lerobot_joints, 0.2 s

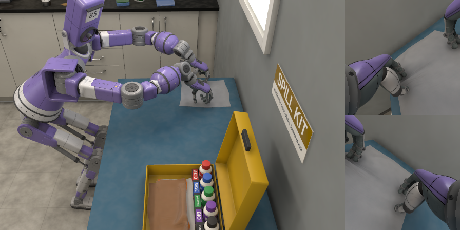R joints 123 22 -83 69 56 -68 52, 722 -77 816, 1 1 -100, 100 -1 1, 34, tips 15 15 125, 24 61 126, 6 68 126, -10 40 66. L joints 123 25 -84 69 -123 66 -131, 728 105 816, 2 0 -100, -100 0 -2, 27, tips 15 -24 124, 24 -67 126, 6 -65 125, -10 -40 66. Torso joints 246. Base. Camera 561 -1487 1838, 1 78 -62, 100 -1 0
{"right_j1.pos": 123.0, "right_j2.pos": 22.0, "right_j3.pos": -83.4, "right_j4.pos": 69.3, "right_j5.pos": 55.9, "right_j6.pos": -68.3, "right_j7.pos": 52.3, "right_grip.pos": 36, "right_thumb_x.pos": 14.6, "right_thumb_y.pos": 15.0, "right_thumb_z.pos": 124.8, "right_index_x.pos": 24.0, "right_index_y.pos": 61.0, "right_index_z.pos": 125.9, "right_middle_x.pos": 6.4, "right_middle_y.pos": 67.8, "right_middle_z.pos": 126.2, "right_ring_x.pos": -10.2, "right_ring_y.pos": 40.3, "right_ring_z.pos": 66.3, "left_j1.pos": 123.2, "left_j2.pos": 25.0, "left_j3.pos": -83.8, "left_j4.pos": 69.1, "left_j5.pos": -122.6, "left_j6.pos": 66.2, "left_j7.pos": -131.1, "left_grip.pos": 28, "left_thumb_x.pos": 15.0, "left_thumb_y.pos": -23.8, "left_thumb_z.pos": 124.1, "left_index_x.pos": 24.3, "left_index_y.pos": -67.1, "left_index_z.pos": 126.3, "left_middle_x.pos": 6.3, "left_middle_y.pos": -65.0, "left_middle_z.pos": 125.1, "left_ring_x.pos": -9.8, "left_ring_y.pos": -40.0, "left_ring_z.pos": 66.4, "t1.pos": 246.0, "forward.pos": 0.0, "left.pos": 0.0, "turn_left.pos": 0.0}

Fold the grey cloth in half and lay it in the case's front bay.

{"right_j1.pos": 122.8, "right_j2.pos": 21.9, "right_j3.pos": -83.5, "right_j4.pos": 69.2, "right_j5.pos": 55.9, "right_j6.pos": -68.2, "right_j7.pos": 52.3, "right_grip.pos": 31, "right_thumb_x.pos": 14.7, "right_thumb_y.pos": 15.9, "right_thumb_z.pos": 124.7, "right_index_x.pos": 24.0, "right_index_y.pos": 54.0, "right_index_z.pos": 125.4, "right_middle_x.pos": 6.4, "right_middle_y.pos": 66.8, "right_middle_z.pos": 125.2, "right_ring_x.pos": -10.2, "right_ring_y.pos": 39.5, "right_ring_z.pos": 65.8, "left_j1.pos": 123.0, "left_j2.pos": 24.9, "left_j3.pos": -84.0, "left_j4.pos": 68.9, "left_j5.pos": -122.5, "left_j6.pos": 66.2, "left_j7.pos": -131.3, "left_grip.pos": 22, "left_thumb_x.pos": 14.8, "left_thumb_y.pos": -27.9, "left_thumb_z.pos": 124.4, "left_index_x.pos": 24.0, "left_index_y.pos": -64.8, "left_index_z.pos": 125.5, "left_middle_x.pos": 6.3, "left_middle_y.pos": -60.3, "left_middle_z.pos": 125.4, "left_ring_x.pos": -9.8, "left_ring_y.pos": -39.9, "left_ring_z.pos": 66.4, "t1.pos": 245.8, "forward.pos": -0.2, "left.pos": 0.1, "turn_left.pos": 0.0}
